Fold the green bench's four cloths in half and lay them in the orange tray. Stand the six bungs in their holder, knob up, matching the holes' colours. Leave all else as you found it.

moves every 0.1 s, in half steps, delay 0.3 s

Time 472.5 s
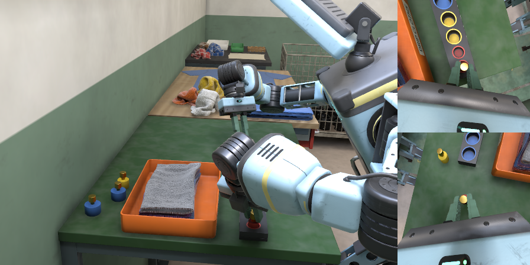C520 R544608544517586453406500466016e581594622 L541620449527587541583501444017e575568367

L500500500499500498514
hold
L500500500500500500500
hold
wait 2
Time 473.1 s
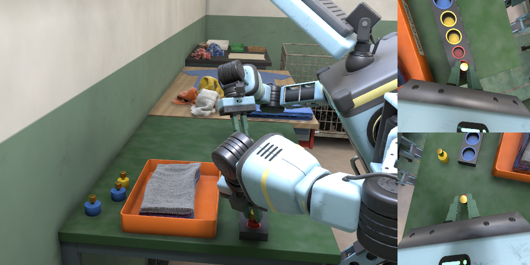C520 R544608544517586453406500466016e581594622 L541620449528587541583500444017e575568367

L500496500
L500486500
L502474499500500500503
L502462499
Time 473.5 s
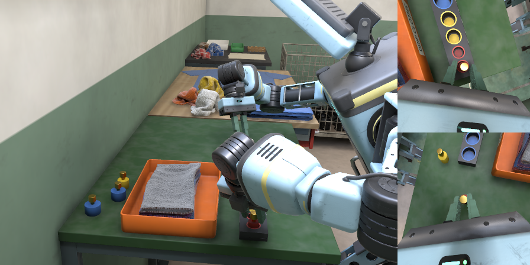C520 R544608544517586453406500466016e581594622 L541620449528587541583500444031e575568367

L500458500
L501474502
hold
L500500500
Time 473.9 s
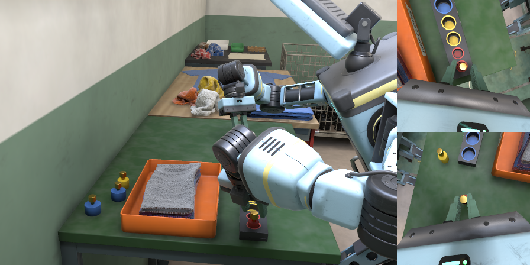C520 R544608544517586453406500466016e581594622 L541615449528587541583500444034e575567367

hold
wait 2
R500500490 L488492502500492500500
R500500477 L474484503500484500503
R500500464 L463476504500476500500
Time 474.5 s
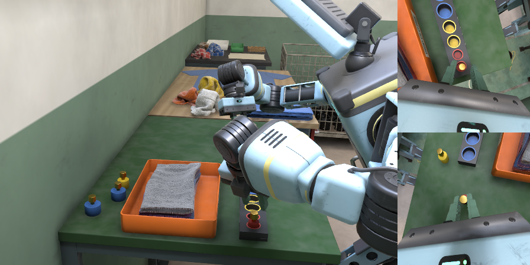C520 R544608544517586453406500466016e581594622 L541612449528587541583500444034e575566367

R498500456 L454474506500470500500
R498500450 L443478509500466500500
R498500446 L436486513500464500500
R498500443500498500500 L433494515500466500500e476490514
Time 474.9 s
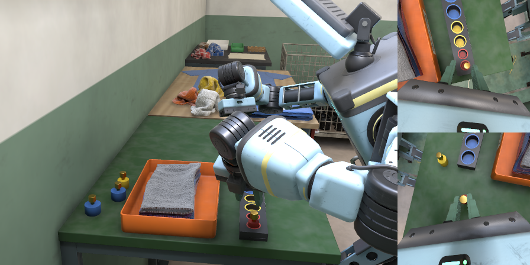C520 R544608540517586453406500466016e578595619 L536609450523587544588500453037e575566367

R498502440 L431498517501466502500e475490517
R500502439 L428500516500466503500e472494520
R501502440498498501500 L428502516498466501500e471496521
R501500440 L428502516500466500500e469492522
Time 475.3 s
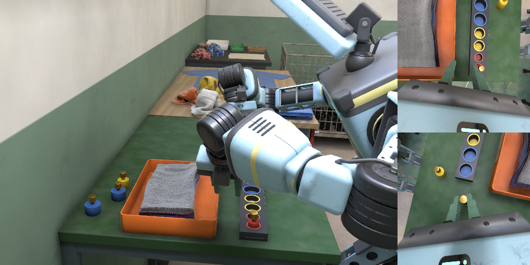C520 R544608529518587453406501466016e572595611 L523605453512587548597500477037e570564370

R499500442500498500500 L428500516501466502500e473494524
R498500440 L429500513501466502500
R498500440 L429500513500464500500
R501504440500498500500 L429502513500464500500
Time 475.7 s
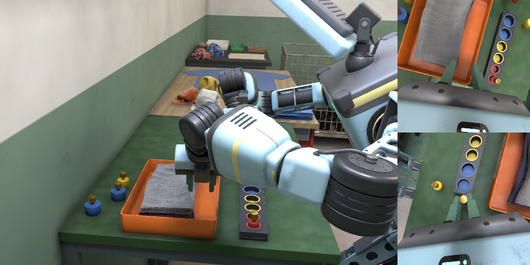C520 R544609516518586453407500464016e566596602 L508606456499587549600500502037e564563375

R501500440 L428500516498466501500
R498500440 L429500513498466501500
R498500440498498501500 L429500513501466502500
R499502442 L429500513501466502500e470488537
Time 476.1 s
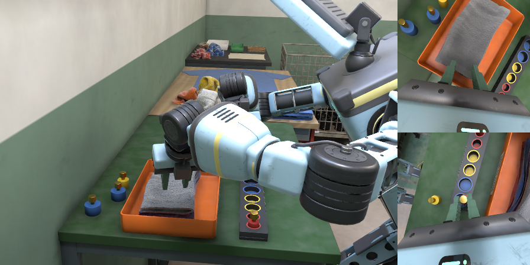C520 R543609503519587454407501463016e561595591 L492606459486587548596500528037e557562381

R499502442500498500500 L429502513498466501500
R501502440 L429498513498466501500
R500500439 L430500512500466500500
R498500440500498500500 L430502512501466502500
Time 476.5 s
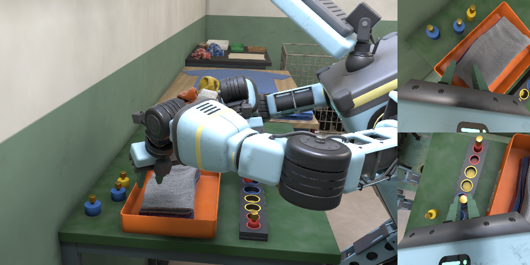C520 R543609490519587454408500462016e558594580 L477606462475587543586500551037e550561389

R498502440 L430502512500464503500
R499504442 L432504511498464501500
R501506443498500501500 L433508510500468500500
R500510449 L443520509500474500500
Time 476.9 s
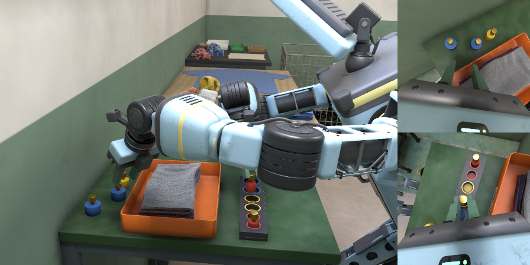C520 R543610477520587454408501461016e556592568 L462606465465587535571500570037e544559399

R499516457 L452530507498480501500
R499516467 L465530505500486503500
R500514477 L480526503501490502500
L490514500
